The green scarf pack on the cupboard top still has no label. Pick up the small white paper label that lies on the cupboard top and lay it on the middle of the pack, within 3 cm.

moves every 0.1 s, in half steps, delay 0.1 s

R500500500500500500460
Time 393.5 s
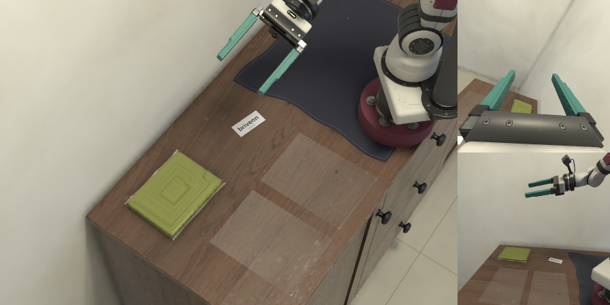C558 R497759449438519424424462553080

R499512506502500497460
R496528519504498493460
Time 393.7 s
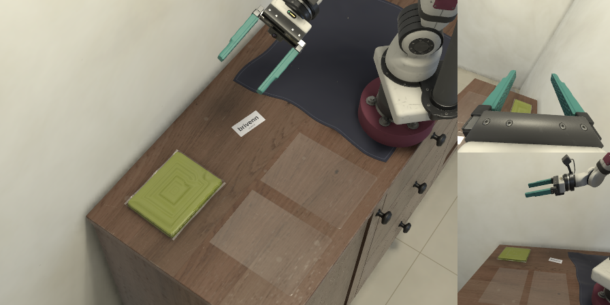C558 R497760449438519424424462553069

R498550533506498490460
R498568545509498484500
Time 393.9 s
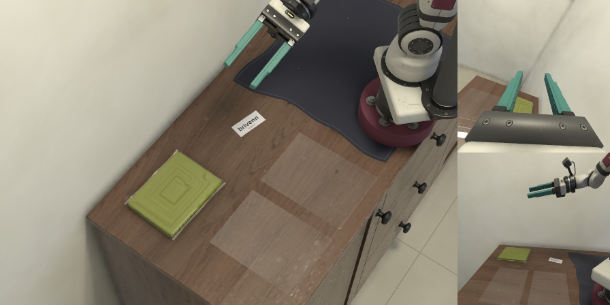C558 R497764452439522424422463551040

R502580554511498481500
R507588561510496478500
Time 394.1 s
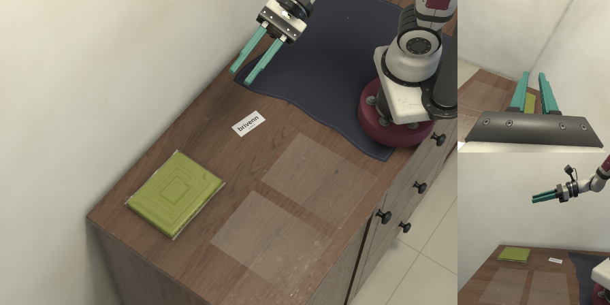C558 R497771457441528424420467550021

R513594562510498478500
R518596563511498481500
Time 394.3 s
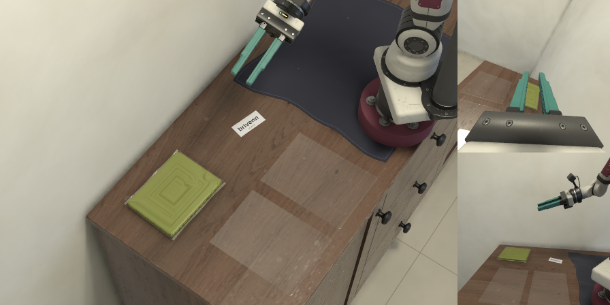C558 R498784465445536425416473547021

R522594563511498481500
R525594562511500481500
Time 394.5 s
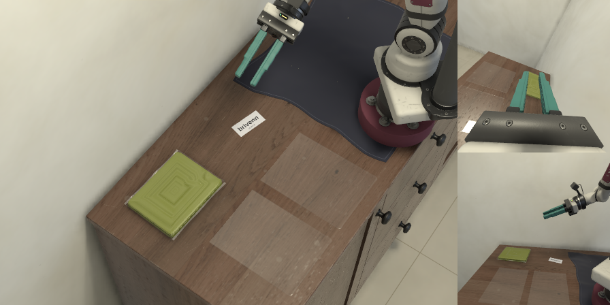C558 R500791470448541425415476546021

R528594561511500481500
R530594560511498481500
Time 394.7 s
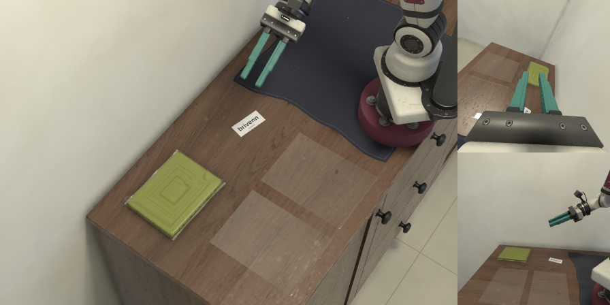C558 R503801477451546426413480545021

R530592560511498481500
R531592563511500481500
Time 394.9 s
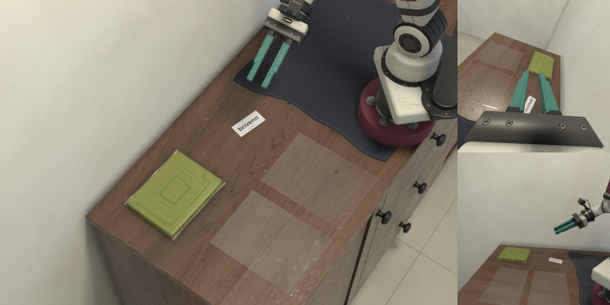C558 R506811483455551427412484544021

R531592563511500484500
R532592561511500484500
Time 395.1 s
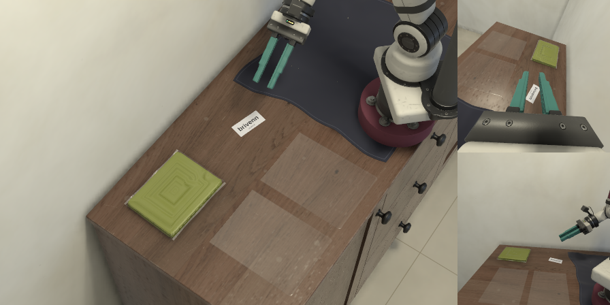C558 R509820490458556428411489544021

R530588553511498485500
R523582540510500487500
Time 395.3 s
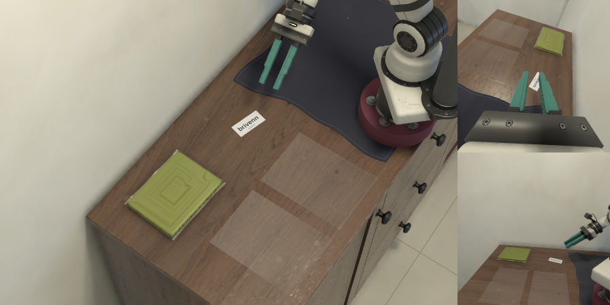C558 R513830496461560430410492543021

R512568520508500490500
R501554503
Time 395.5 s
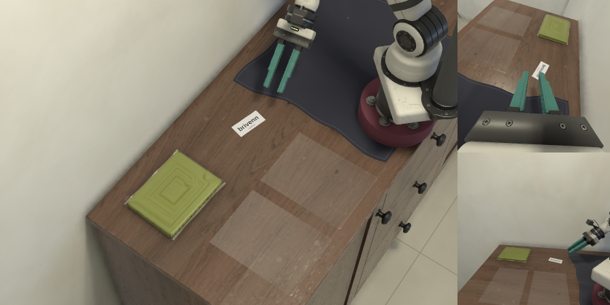C558 R515838500464563431410495543021

R496536495
R496522495
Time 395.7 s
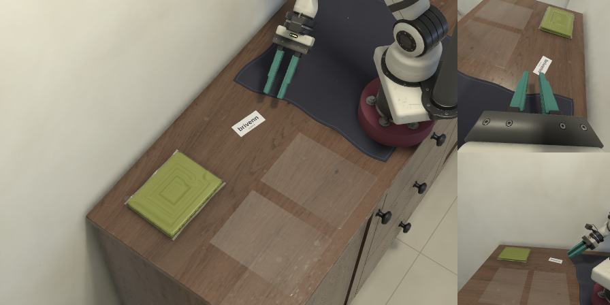C558 R515843499465564431410496542021

R497510496
R499504497
